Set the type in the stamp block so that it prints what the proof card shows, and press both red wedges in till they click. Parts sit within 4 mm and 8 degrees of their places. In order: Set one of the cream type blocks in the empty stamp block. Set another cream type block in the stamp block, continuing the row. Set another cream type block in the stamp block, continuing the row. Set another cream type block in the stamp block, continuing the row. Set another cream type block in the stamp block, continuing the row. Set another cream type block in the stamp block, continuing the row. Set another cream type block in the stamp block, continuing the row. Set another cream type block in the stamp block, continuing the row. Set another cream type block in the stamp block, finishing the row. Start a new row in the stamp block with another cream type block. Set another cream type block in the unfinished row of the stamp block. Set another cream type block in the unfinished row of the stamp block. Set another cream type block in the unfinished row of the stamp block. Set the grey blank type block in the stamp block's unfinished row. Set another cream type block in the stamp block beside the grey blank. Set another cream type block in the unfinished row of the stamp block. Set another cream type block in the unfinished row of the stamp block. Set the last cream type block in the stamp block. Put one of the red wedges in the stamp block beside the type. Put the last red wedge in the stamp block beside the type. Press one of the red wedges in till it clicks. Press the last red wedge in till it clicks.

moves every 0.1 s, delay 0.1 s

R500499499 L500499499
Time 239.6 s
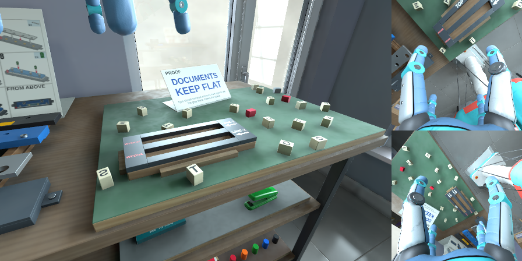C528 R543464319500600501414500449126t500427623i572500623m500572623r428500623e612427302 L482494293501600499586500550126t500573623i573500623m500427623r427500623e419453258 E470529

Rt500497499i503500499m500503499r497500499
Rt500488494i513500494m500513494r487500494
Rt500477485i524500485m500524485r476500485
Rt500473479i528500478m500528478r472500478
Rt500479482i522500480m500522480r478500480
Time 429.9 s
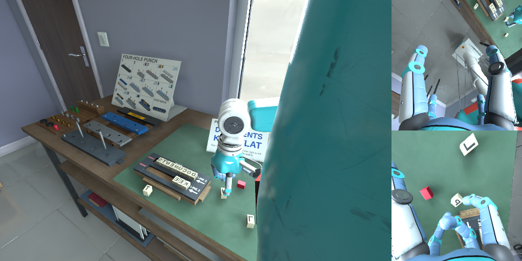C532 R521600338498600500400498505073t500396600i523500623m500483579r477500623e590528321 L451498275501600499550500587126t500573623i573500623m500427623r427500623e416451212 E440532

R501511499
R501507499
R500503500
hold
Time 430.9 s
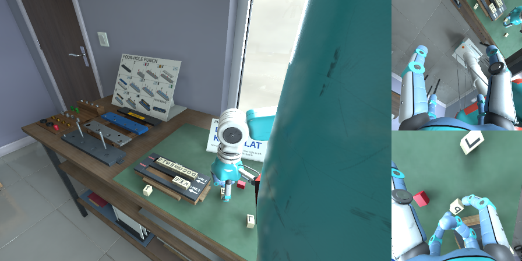C532 R521606338498600500400498505073t500396600i521500624m500483579r479500624e588530320 L451498275501600499550500587126t500573623i573500623m500427623r427500623e416451212 E440532

Ri496500500r504500500
Ri495500500r504500500
Ri495500499r505500499
Ri495500499r505500499
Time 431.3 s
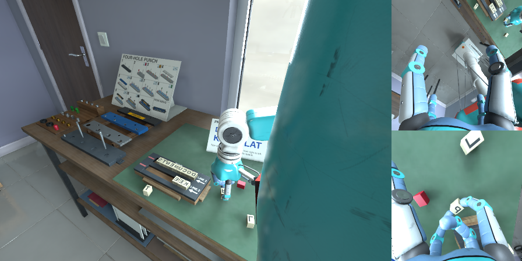C532 R521606338498600500400498505073t500396600i517500624m500483579r483500624e588530320 L451498275501600499550500587126t500573623i573500623m500427623r427500623e416451212 E440532

Ri493500497r506500498
Ri492500497r506500498
Rr507500498
Rr508500497
Ri492500497
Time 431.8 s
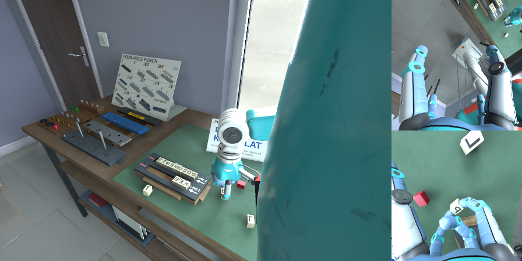C532 R521606338498600500400498505073t500396600i516500624m500483579r483500624e588530320 L451498275501600499550500587126t500573623i573500623m500427623r427500623e416451212 E440532

R499494500500497500500
R497489500500493500500
R491485502500482500500
R485483504500469500500
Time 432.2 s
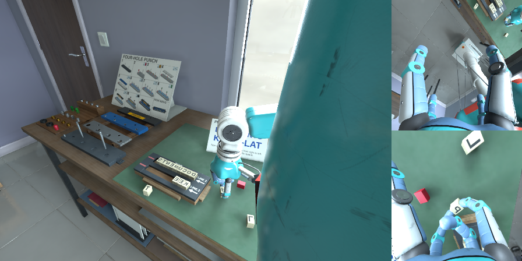C532 R520604338498600500400498500073t500396600i516500624m500483579r484500625e588529321 L451498275501600499550500587126t500573623i573500623m500427623r427500623e416451212 E440532

R479483506500458500500
R475484507500451500500e478487530
R474487508500447500500
R474490508500446500500
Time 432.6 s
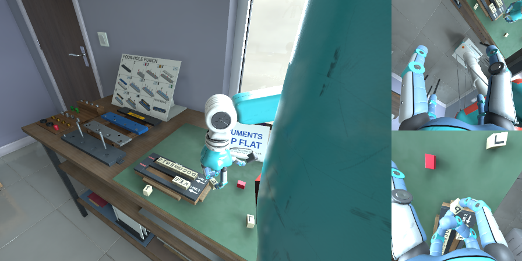C532 R511597340498600500416498445073t500396600i516500624m500483579r484500625e582523333 L451498275501600499550500587126t500573623i573500623m500427623r427500623e416451212 E440532

R473492508500446500500
R472494508499445500500
R472496507499445500500
R473498507500445500500
